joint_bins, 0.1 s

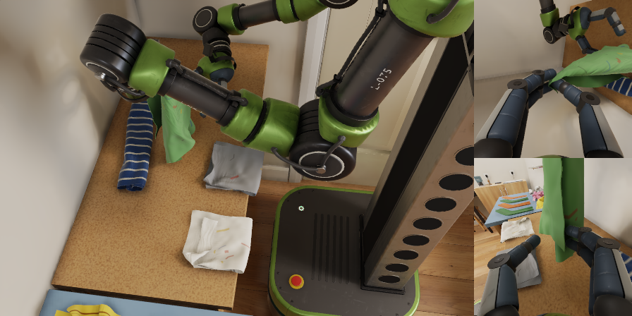R joints 5 4 62 69 -109 -22, 448 -24 890, 32 92 -22, 94 -33 0, 39, tips 0 -29 146, 12 27 147, -12 27 147. L joints -4 7 113 23 -113 -74, 496 30 1090, 5 -88 -47, 2 47 -88, 0, tips 0 5 145, 12 -4 147, -12 -5 147. Torso joints 744. Base. Camera 228 659 1697, 10 -56 -82, -99 -14 -3

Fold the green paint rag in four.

128 128 128 128 128 128 78 128 128 128 128 128 128 128 128 128 128 128 128 128 128 128 0 128 128 128 128 128 128 128 128 128 128 128 128 128
